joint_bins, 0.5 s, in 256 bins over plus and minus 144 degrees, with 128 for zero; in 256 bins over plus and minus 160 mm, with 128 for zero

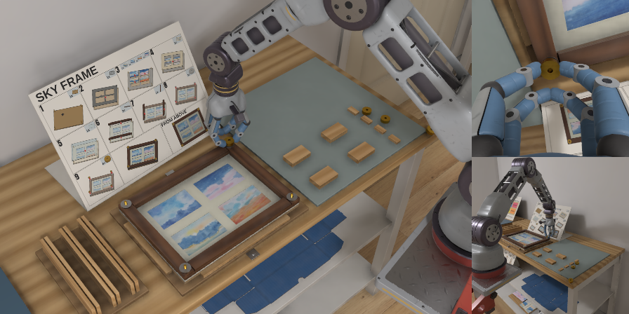R joints -8 45 92 0 43 -58, 894 84 858, 0 0 -100, 40 91 0, 17, tips 18 -16 146, 18 17 146, -18 5 142, -18 -5 142. Torso joints 403. Base. Camera 155 914 1919, 45 -53 -72, -76 -65 0

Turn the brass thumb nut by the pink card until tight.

129 127 131 128 126 184 5 128 127 129 128 129 129 128 129 129 128 127 129 128 128 128 128
